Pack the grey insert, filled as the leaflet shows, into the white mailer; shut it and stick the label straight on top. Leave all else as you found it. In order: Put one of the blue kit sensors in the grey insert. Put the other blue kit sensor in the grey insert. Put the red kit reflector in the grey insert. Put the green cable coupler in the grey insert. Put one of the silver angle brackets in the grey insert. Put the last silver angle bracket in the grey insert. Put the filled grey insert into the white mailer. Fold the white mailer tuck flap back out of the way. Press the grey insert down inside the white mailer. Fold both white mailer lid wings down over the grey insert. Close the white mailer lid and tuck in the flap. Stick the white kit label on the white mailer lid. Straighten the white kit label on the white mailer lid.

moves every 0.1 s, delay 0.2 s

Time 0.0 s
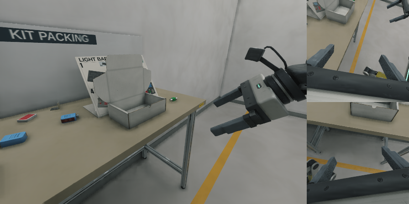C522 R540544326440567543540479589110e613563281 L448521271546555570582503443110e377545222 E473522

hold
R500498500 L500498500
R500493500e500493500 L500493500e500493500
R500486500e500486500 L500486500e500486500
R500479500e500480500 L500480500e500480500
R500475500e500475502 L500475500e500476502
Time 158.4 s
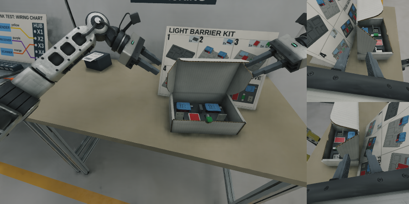C542 R581556349418557506492480598039e597537281 L504556352582557498483522404040e415553304 E510542

hold
hold
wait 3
R500500501
hold
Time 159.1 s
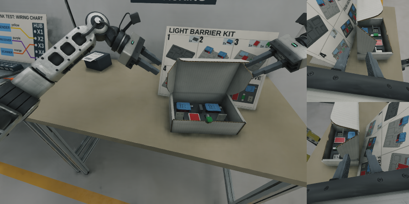C542 R581556349418557506492480598039e597537281 L504556352582557498482522404040e415553304 E510542

hold
hold
R503500496499505500494
R505500491498510500500
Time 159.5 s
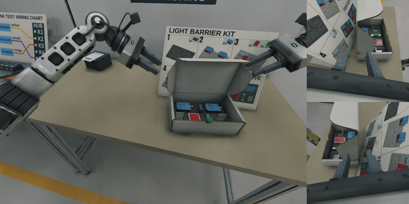C542 R581556349418557506492480598039e596537281 L504556352582557498482522404040e415553304 E510542

R507500487498512500500
R506499487498512500500
R504499486497513500496
R502501483496517500500
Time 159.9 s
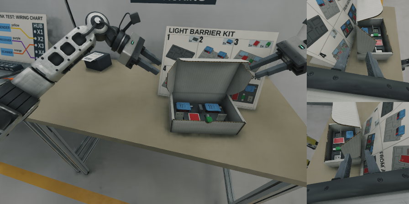C542 R583556345420558517508482598033e606549271 L504556352582557498482522404040e415553304 E510542

R500501479496521499500
R494503476496525499500
R486504475495527499500
R482505474494528499500e517508454
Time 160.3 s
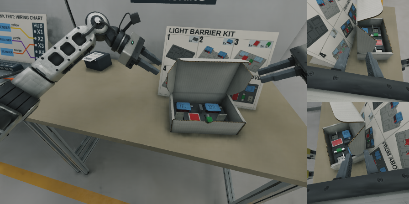C542 R583557336430561537538487592029e616559253 L504556352582557498482522404040e415553304 E510542

R481505474494528499497
R480507476495528500500
R478508479495527500500
R475511483493526500500
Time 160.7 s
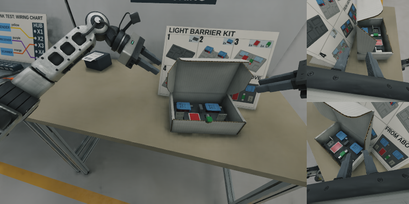C542 R576559325452566558572493569026e623559235 L504556352582557498482522404040e415553304 E510542

R472514489493526500500
R468517495493526500500
R465519500493526500497
R465519504493525501497
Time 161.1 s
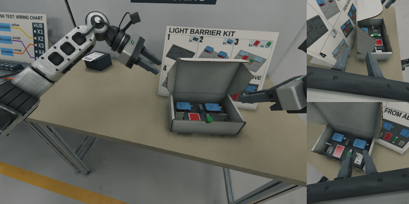C542 R564565320476572565593497537026e621561240 L504556352582557498482522404040e415553304 E510542

R466518506494524501500
R469518509494520500500e467504546
R474516514495515500500e476491537
R484511512497509500500e486490523
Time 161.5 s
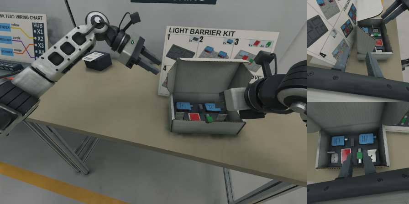C542 R549573323498578563600500504023e606567262 L504556352582557498482522404040e415553304 E510542

hold
hold
hold
hold
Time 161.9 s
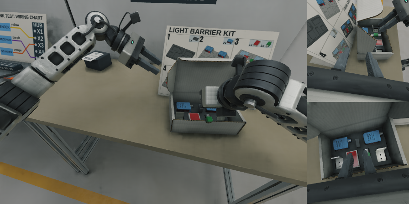C542 R545576326503580560600500495023e603564268 L504556352582557498482522404040e415553304 E510542

R501513507499500500500e504496498
R501526515498500500500e505497497
R502528518
R501524517
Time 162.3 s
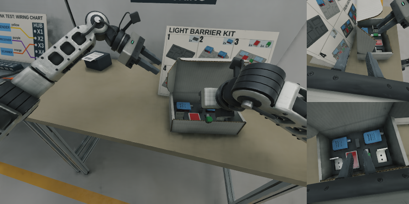C542 R545581329503581559600499495023e604563267 L504556352582557498482522404040e415553304 E510542

R500521516500500501500
R501518516
R501514514500500500500
R501509512
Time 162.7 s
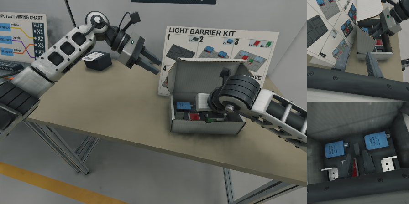C542 R546591336503581559600500495023e602566266 L504556352582557498482522404040e415553304 E510542

R500505507
hold
hold
R500500500500500500489
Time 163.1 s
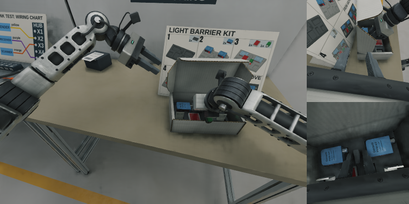C542 R546593339503581559600500495023e601567267 L504556352582557498482522404040e415553304 E510542

hold
hold
hold
R500500500500500500488
hold
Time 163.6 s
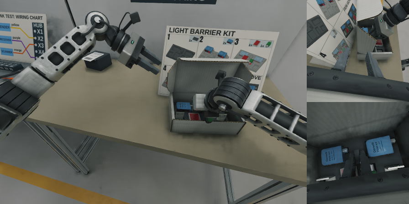C542 R546593339503581559600500495012e601567267 L504556352582557498482522404040e415553304 E510542

hold
R501499501
R502498501
R503498501
R502498501
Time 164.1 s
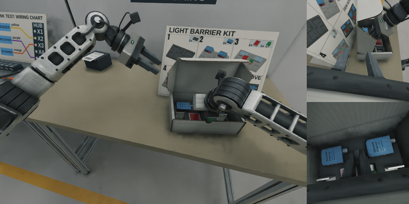C542 R546593339503581559600500495011e601567267 L504556352582557498482522404040e415553304 E510542

R501499501
hold
R500500500
hold
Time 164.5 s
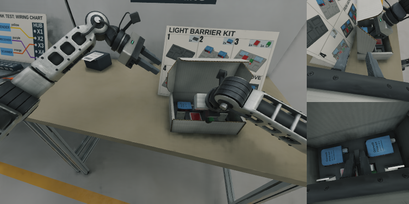C542 R547593340503581559600500495011e602567267 L504556352582557498482522404040e415553304 E510542

hold
hold
hold
R499499499
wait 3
R500499500500500500511
hold
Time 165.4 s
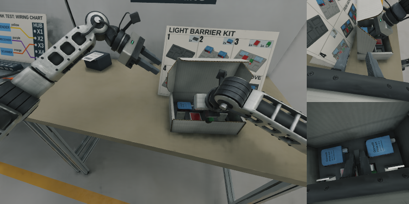C542 R547593340503581559600500495011e602567267 L504556352582557498482522404040e415553304 E510542

hold
hold
R500497495
R499491487
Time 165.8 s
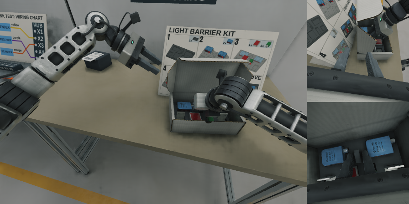C542 R547593340503581559600500495022e602567267 L504556352582557498482522404040e415553304 E510542

R500483480
R500476476
R502470474501498500500
R506467473503496500500
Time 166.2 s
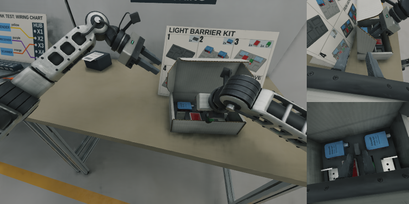C542 R546586332503581559600500495022e604565266 L504556352582557498482522404040e415553304 E510542

R515467475504491500503
R524469482505484499500
R533472488506478499500
R538476492507474500500
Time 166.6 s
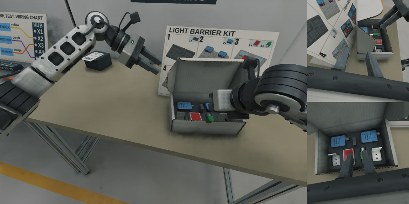C542 R552572322495577563600499509025e614558257 L504556352582557498482522404040e415553304 E510542

R538478497507472501500
R535479502508472501500
R531482509508471501505
R527486516507471501500
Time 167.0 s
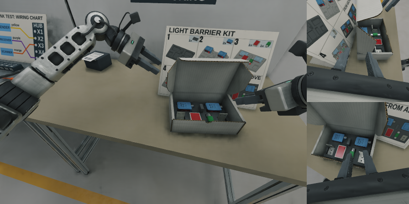C542 R568563320469570564588497547025e627547231 L504556352582557498482522404040e415553304 E510542

R523490521507471501500
R519493524506470500500
R517494526506470500504
R517494526506470501500
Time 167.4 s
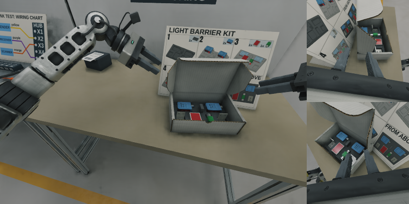C542 R579558329442564551561492579030e626549236 L504556352582557498483522404040e415553304 E510542

R514496525506470501503
R508498524507471501500
R501500521507474500500
R496502518507477499500
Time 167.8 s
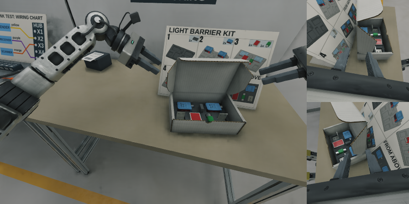C542 R584555339423558526521485596037e616550259 L504556352582557498483522404040e415553304 E510542

R494502516507479498500
R495502512506485499500
hold
hold
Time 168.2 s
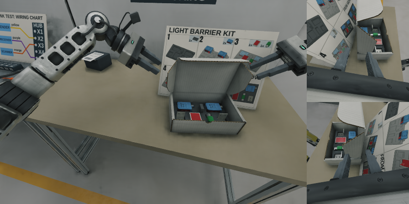C542 R582556346418557508492475596037e603541276 L504556352582557498483522404040e415553304 E510542

hold
hold
hold
hold
R501500500
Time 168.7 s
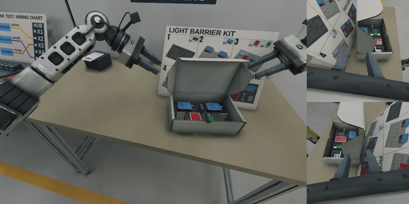C542 R582556346418557508491474596037e603541276 L504556352582557498482522404040e415553304 E510542

hold
hold
R499500501 L502500500
R493500501 L510500496502501500500
R487500502 L518501493504502500500
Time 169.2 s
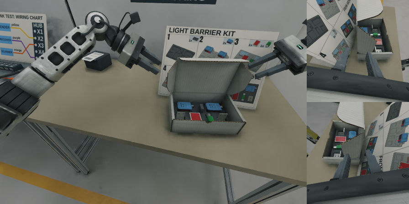C542 R582556346418557508491474596037e603541276 L504556352582557498482522404040e415553304 E510542

R487500501 L518501494
R488500501 L514501498
R489500500 L513500499501500500500
R489500500500500500497 L515500499501500500496
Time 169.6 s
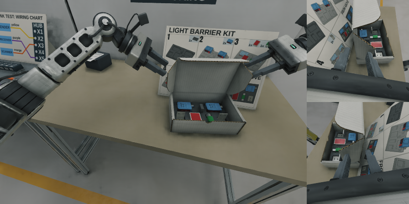C542 R577556347418557508491474596037e603543276 L511556350582557498481525405040e419554305 E510542

R489501500 L516500498
R489501499 L515500498500500500497
R490501499 L513501498
R492500499 L511500497
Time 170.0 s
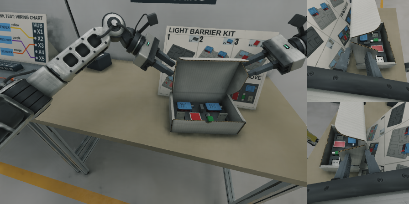C542 R572556347418557508491474596034e603545275 L518556350582558499480526405033e423553307 E510542

R495500497501500500500 L507500496501500500500
R498501494503499500497 L503501494503501499500
R499502490506498499500 L501502490506501499500
R499504487508498499500 L500503487508502500497
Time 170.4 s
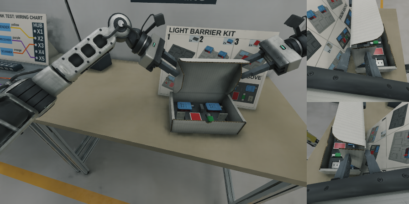C542 R570556345418557509491472596032e605548273 L521556348582557499480528406033e424554307 E510542

R499506483510497499500 L499505484510503501497
R499508481511497498500 L499508482512503501500
R499510480512496498500 L499510480512503500503
R500512480512496498504 L499512479512504501505
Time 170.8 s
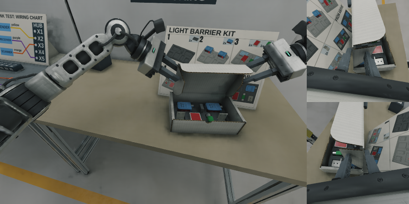C542 R570559339419558514487459590032e611554264 L520558341582558505476541412031e419556305 E510542

R501515481513496497500 L497515481513504502500
R503516482513496497500 L496516482514504502500
R503517483513496497500 L495517484513504501500
R503517486512496496500 L496517487512504502500
